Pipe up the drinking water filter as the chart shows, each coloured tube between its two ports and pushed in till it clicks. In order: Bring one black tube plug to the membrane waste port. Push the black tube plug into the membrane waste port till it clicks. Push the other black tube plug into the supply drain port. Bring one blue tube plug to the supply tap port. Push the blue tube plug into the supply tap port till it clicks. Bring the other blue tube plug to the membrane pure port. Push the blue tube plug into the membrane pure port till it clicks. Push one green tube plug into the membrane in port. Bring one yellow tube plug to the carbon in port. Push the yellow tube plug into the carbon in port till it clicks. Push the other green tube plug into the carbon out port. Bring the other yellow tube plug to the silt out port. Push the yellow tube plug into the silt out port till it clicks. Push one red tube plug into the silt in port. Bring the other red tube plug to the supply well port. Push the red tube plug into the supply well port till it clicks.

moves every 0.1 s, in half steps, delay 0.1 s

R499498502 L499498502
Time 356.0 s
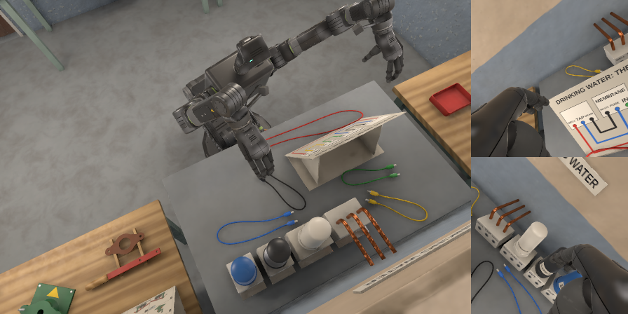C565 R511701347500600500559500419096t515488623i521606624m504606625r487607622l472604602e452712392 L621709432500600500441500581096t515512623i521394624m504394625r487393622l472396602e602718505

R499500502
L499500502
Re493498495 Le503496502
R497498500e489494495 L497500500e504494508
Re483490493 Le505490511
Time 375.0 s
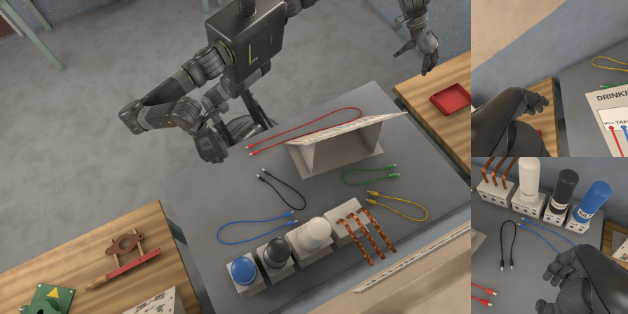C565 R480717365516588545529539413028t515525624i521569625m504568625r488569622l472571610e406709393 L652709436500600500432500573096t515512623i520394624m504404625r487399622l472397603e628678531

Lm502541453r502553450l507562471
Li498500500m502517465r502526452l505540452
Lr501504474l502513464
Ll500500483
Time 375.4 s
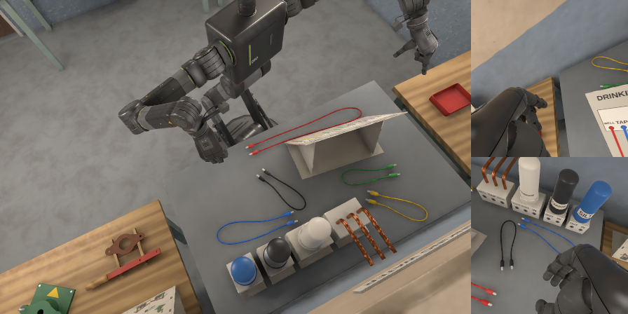C565 R480717365516588545529539413028t515525624i521569625m504568625r488569622l472571610e406709393 L652709436500600500432500573071t515512623i516395624m506456577r490460571l479462569e628678531

Lm500500498r500499497
L497500509499502501500t500495501i500505501m500500499r500500498l500499497
L491500521497504503500t500489501i500511501
L479502546492510506500t500488501i500512501
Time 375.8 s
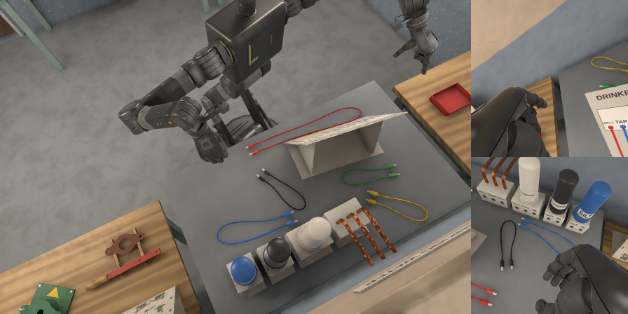C565 R480717365516588545529539413028t515525624i521569625m504568625r488569622l472571610e406709392 L651709437499600500432500574067t515509624i515398625m506456574r490460566l478461560e628678532

L465506569488518510500t500487500i500513500
L454512583485522513500t500488500i500513500l501500500
L450520582482524516500t500487500i500513500
L450528574482524519500t500487500i500513500
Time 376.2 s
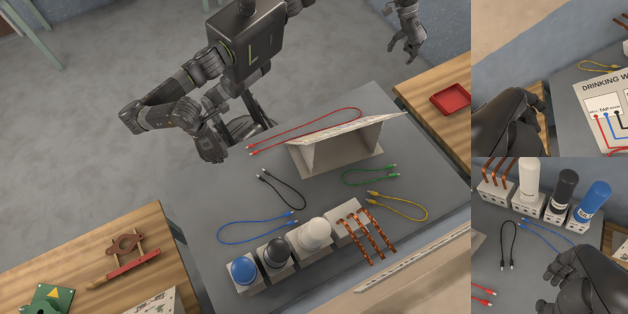C565 R480717365516588545529539413028t515525624i521569625m504568625r488569622l472571610e406709392 L644711449493599492441502581042t515493624i516416625m506456574r490460566l479461560e626685546

L454534564484524523500t500489500i500512500
L460532548486522520500t500490500i500510500
L471528533489516517500t500492500i500504500
L482518519495510511500t500502500
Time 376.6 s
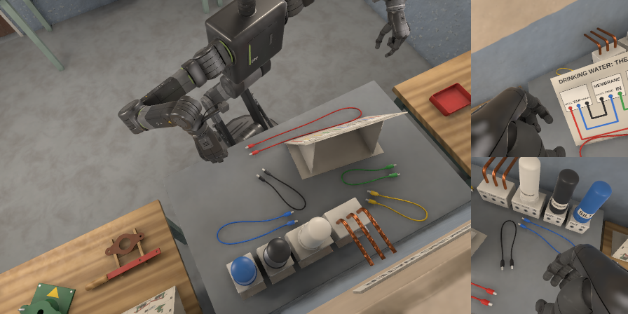C565 R480717365516588545529539413028t515525624i521569625m504568625r488569622l472571610e406709393 L635717461478596484454505588021t515479624i516430625m506456574r490460566l479461560e621696562

Lt501491498i501512498m500500499r500500499l500500499
L500502500500502503500t500499500i500502500m500500501r500499500l500501500
Lt500493499i500505499m500500499r500500499l500500499
L501500499t501484496i502513496m500500497r500500498l500500498
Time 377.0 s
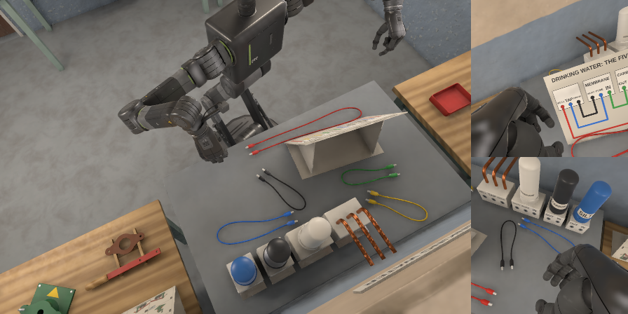C565 R480717365516588545529539413028t515525624i521569625m504568625r488569622l472571610e406709393 L633719462474595483456504590013t516474624i516435625m506457574r490460566l479461560e620698565

Lt499500501i499497501m499500500r500500501l501500500
Lm500500502r500500501l500500501 B501500496
Lm500500502 B501500489
Lt500504500 B502501480
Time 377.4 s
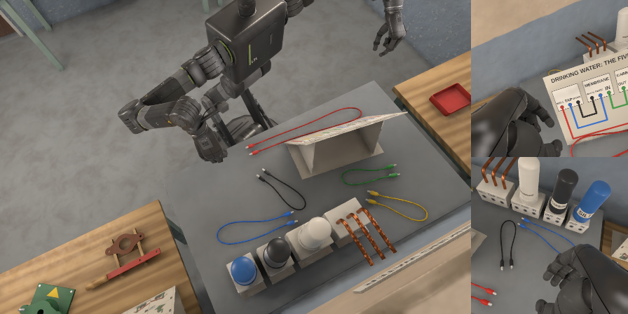C565 R479717365516588544529539412028t515525624i521569625m504568625r488569622l472571610e406709393 L633719461474595483457504590012t515472624i515434625m506457574r490460566l479461559e620698565

B503501471
B504501463
B505502456
B506502449
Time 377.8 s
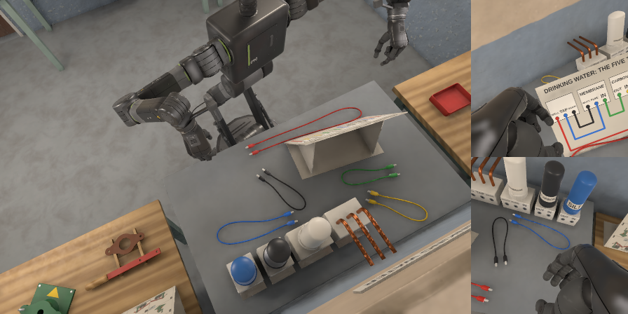C565 R470717368520588543521539410028t515525624i521569625m504568625r488569622l472571610e400709400 L631719449472595486465504594015t515475624i515432626m506456574r490460566l478461560e627698555

B507502442
B507502436
B507502431
B508502426
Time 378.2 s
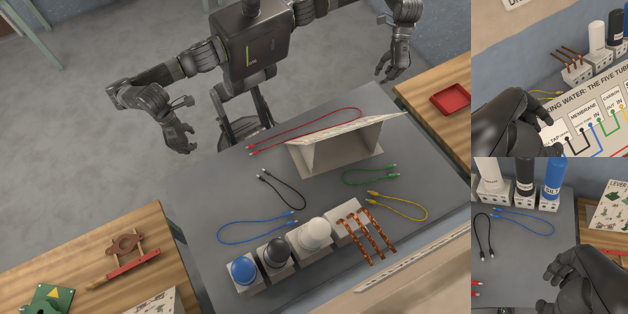C565 R453717374527588539505539408028t515525624i521569625m504568625r488569622l472571610e390709418 L626719427470595491482504598015t515475624i515432626m506456574r490460566l478461560e639698533

B509502421
B509502419
B509502418
B510502414
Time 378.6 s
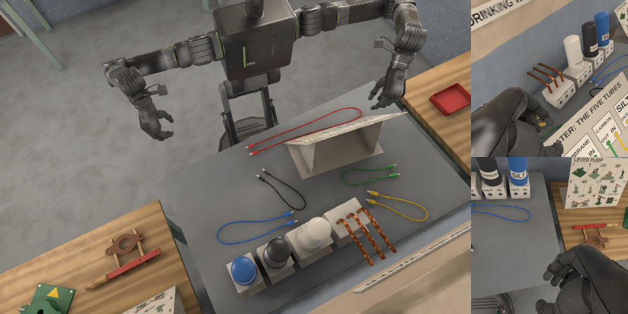C565 R432717388536588531484539409028t515525624i521569625m504568625r488569622l472571610e381709444 L612719399469595498505504600015t515475624i515432626m506456574r490460566l478461560e650698500

B510502415
B509503415
B509503416
B509502417
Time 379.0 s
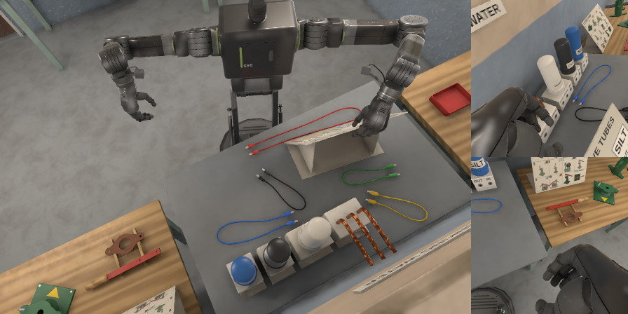C565 R413717407542588522462539416028t515525624i521569625m504568625r488569622l472571610e378709474 L591719373469595506530504595015t515475624i515432626m506456574r490460566l478461560e652698462

B509502421
B508502424
B508502429
B508502434
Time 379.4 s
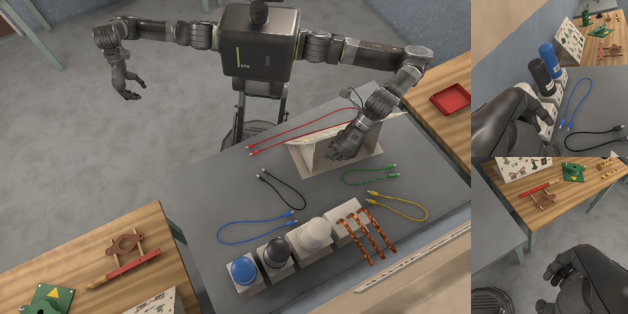C565 R401717429546588511443539427028t515525624i521569625m504568625r488569622l472571610e382709503 L566719355471595513551504586015t515475624i515432626m506456574r490460566l478461560e646698427

B507502440
B506502446
B505501454
B504501461
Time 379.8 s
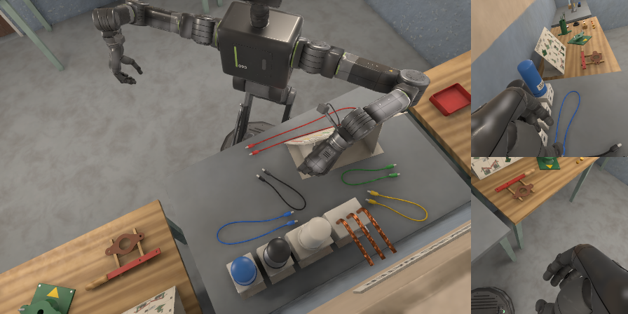C565 R395717446547588503432539438028t515525624i521569625m504568625r488569622l472571610e390709524 L546719346474595517565504576015t515475624i515432626m506456574r490460566l478461560e636698401

B503501468
B502501477
B502500485
hold
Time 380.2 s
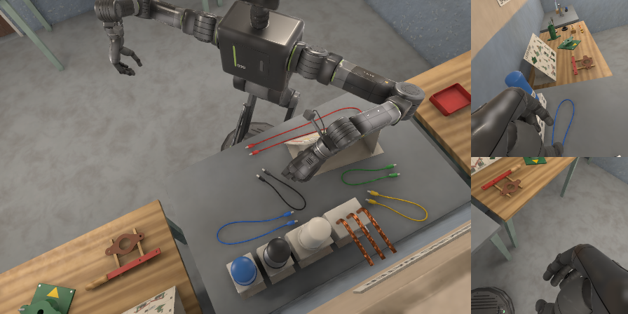C565 R394717456547588499427539444028t515525624i521569625m504568625r488569622l472571610e396709534 L535719342476595519571504570015t515475624i515432626m506456574r490460566l478461560e629698389

hold
hold
hold
L504516507502502504500
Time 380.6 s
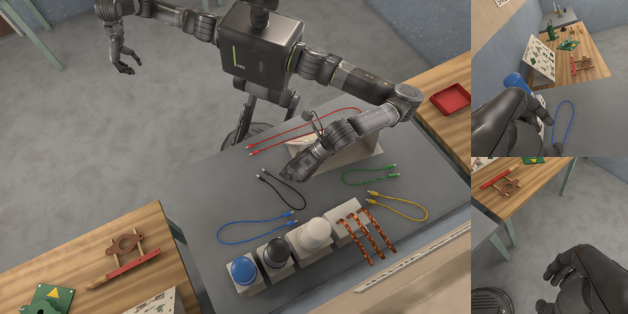C565 R393717456547588499426539445028t515525624i521569625m504568625r488569622l472571610e396709535 L534719342476595519571504570015t515475624i515432626m506456574r490460566l478461560e627698387

L509536516503506505500
L511568528507512510500
L508588536513516511500
L502602538517516511500
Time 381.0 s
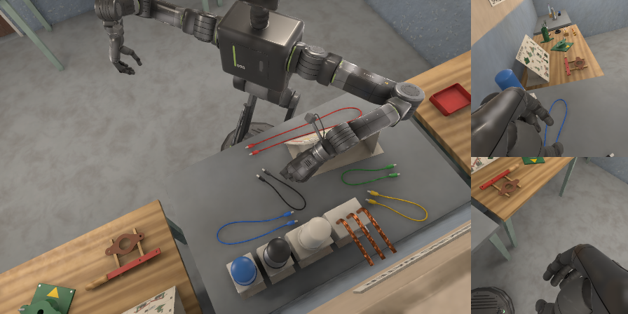C565 R393717456547588499426539445028t515525624i521569625m504568625r488569622l472571610e396709535 L535727346473593524575505566015t515475624i515432626m506456574r490460566l478461560e630701390

L496604534518518508500
L490608533517518507500
L487608530519518506500
L484606529518516504500
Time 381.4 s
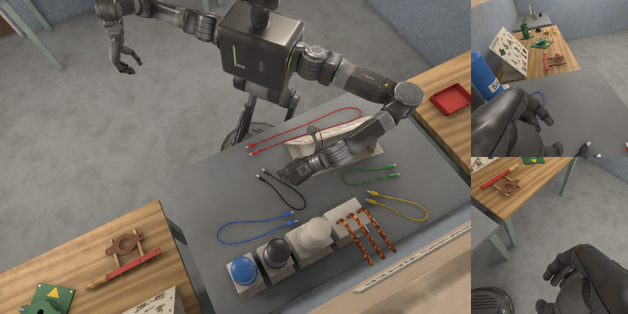C565 R394717456547588499426539445028t515525624i521569625m504568625r488569622l472571610e396709535 L534748354471588538582502557015t515475624i515432626m506456574r490460566l478461560e632705393

L481606528517516502500
L480606531513516502500
L482608530511516503500e467508456
L486606533506514503500
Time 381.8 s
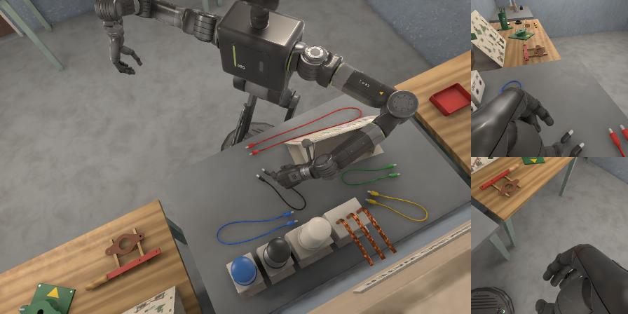C565 R394717456547588499426539445028t515525624i521569625m504568625r488569622l472571610e396709535 L531768361475583550588498548015t515475624i515432626m506456574r490460566l478461560e628706387

L488602532505512504500
L493584529500510504500
L495560521
L499530510498504501500
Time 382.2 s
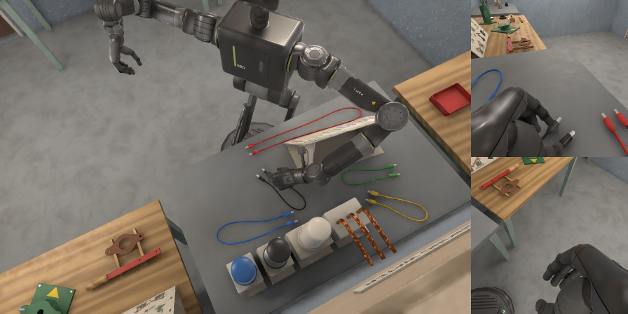C565 R393717456547588499426539445028t515525624i521569625m504568625r488569622l472571610e396709535 L529786367477581554591499540015t515475624i515432626m506456574r490460566l478461560e622710381

L499512503
hold
hold
hold
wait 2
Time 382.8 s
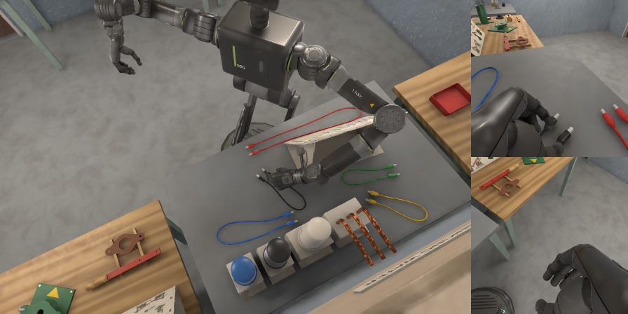C565 R393717456547588499426539445028t515525624i521569625m504568625r488569622l472571610e396709535 L529789367477581554592499539015t515475624i515432626m506456574r490460566l478461560e621711380

L499498498
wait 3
L490520507500502500500
L480542518500506500500
L470556525500508500500
L471554522500508500500
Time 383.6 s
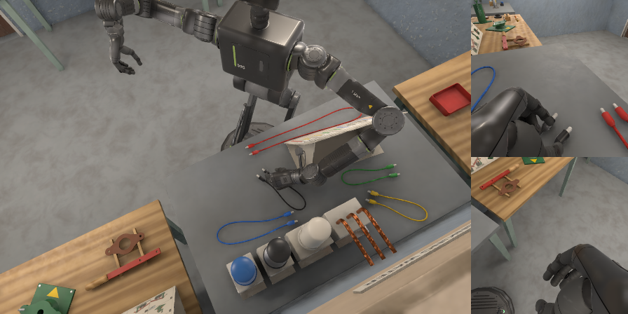C565 R394717456547588499426539445028t515525624i521569625m504568625r488569622l472571610e396709535 L527793369478581555593499538015t515475624i515432626m506456574r490460566l478461560e619713378

L479546516
L491540512
L498532505
L501526502
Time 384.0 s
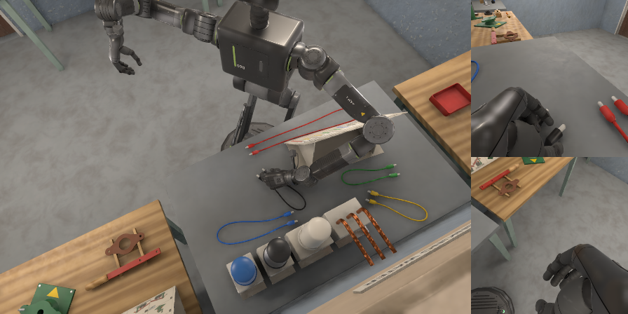C565 R393717456547588499426539445028t515525624i521569625m504568625r488569622l472571610e396709535 L523802373480581556594499535015t515475624i515432626m506456574r490460566l478461560e613718374

L500514500
L503512501500500500500t499497500i499503500
Lt499496500i500504500
Li500505500
